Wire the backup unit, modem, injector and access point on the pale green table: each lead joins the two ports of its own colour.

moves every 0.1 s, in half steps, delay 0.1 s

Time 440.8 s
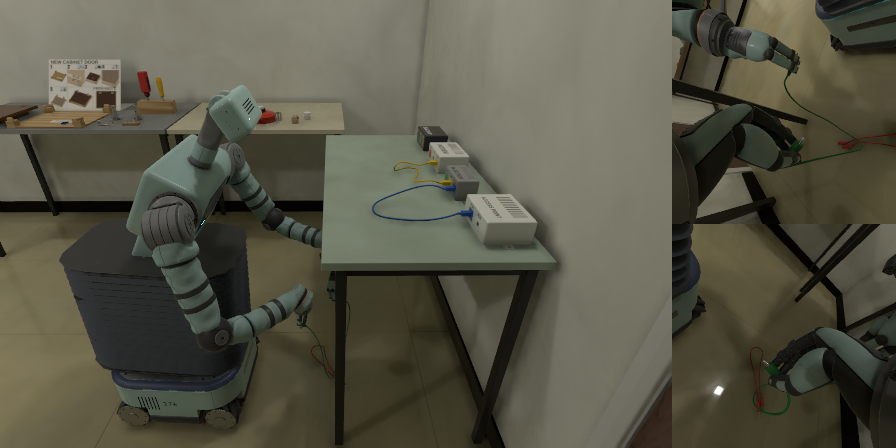C530 R469745502493599491518510598008t512529604i520549605m505548606e419686433 L500739528523597502532490594007t513473605i520453605m505454605e437682580

hold
hold
R498496498 L498496500
R496496498 L494496498 B502500500
R492496496 L490496497 B504501500
R488498495 L488496495498500500500 B506503500
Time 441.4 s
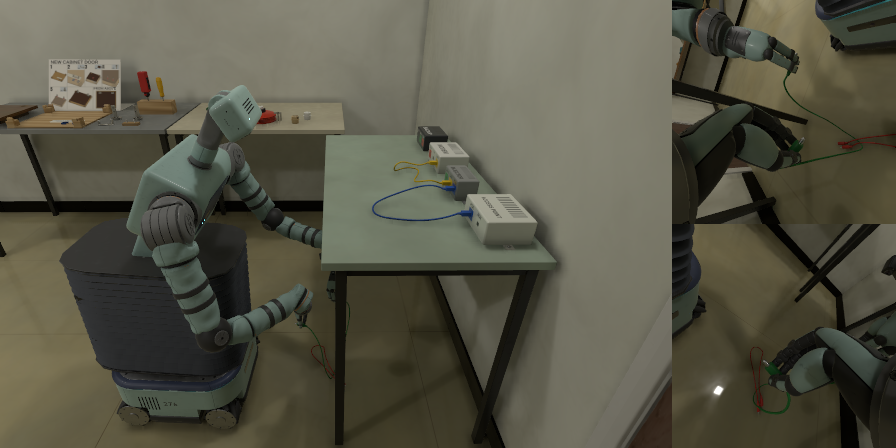C530 R469745502493599491518510598008t512529604i520549605m505548606e419686432 L500738527523597502532490594007t513473605i520453605m505454605e437682580

R482498493 L484496495 B508504500
R478498493 L478498493 B510505500
R475498491e478504495 L475498491 B511505500
R473496489 L473496489 B513505500
R473496489 L471496490 B514506500
